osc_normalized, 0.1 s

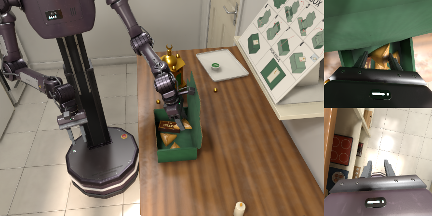R 499 -74 942, 40 0 -92, 0 -100 0, 35. L 590 358 966, 19 30 -93, 85 -52 0, 60. Base. Camera 1338 6 1796, -70 24 -67, 36 93 -4

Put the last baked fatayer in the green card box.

[0.003, 0.000, -0.002, 0.000, 0.000, 0.000, 0.37, 0.010, -0.003, -0.003, 0.000, 0.000, 0.000, -0.07, 0.000, 0.000, 0.000]
